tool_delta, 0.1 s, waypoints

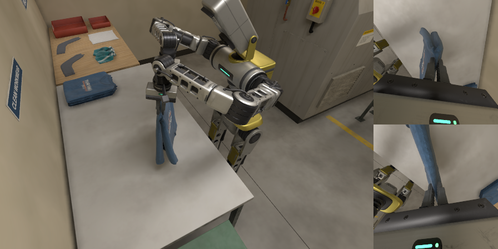R -106 574 836, -14 99 0, -99 -14 4, 9. L -113 574 640, -15 99 0, -99 -15 4, 7. Base. Camera 973, -1 71 70, 100 1 0

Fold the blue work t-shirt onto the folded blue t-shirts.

R505517500495502484499 L503490496496503484498
